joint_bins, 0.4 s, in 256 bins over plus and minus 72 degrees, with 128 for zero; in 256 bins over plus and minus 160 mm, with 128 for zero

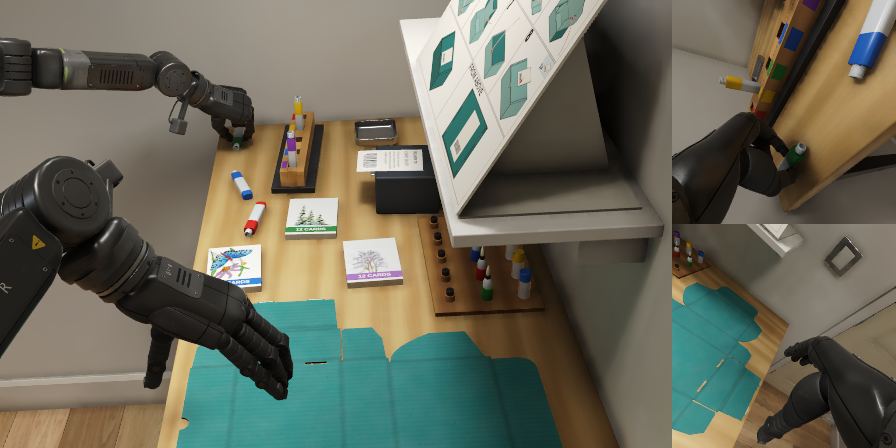R joints 89 60 -78 133 61 -87 72, 407 -199 262, 0 0 -100, 100 0 0, 96, tips 15 -12 123, 21 106 124, 4 106 125, -13 107 122, -28 104 102. L joints -17 68 11 62 73 -26 -41, 336 778 17, 0 50 -87, -100 1 0, 7, tips 15 -30 124, 16 -60 126, 6 -44 66, -10 -41 59, -21 -41 54. Torso joints 313. Base. Camera 527 -805 807, 0 84 -54, 100 -3 -5

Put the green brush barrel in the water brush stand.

128 128 128 128 128 128 128 255 128 128 128 128 128 128 128 128 128 128 128 128 128 128 128 119 132 135 133 129 127 133 0 128 128 128 128 128 128 128 128 128 128 127 128 128 128 128 128 128 128 128
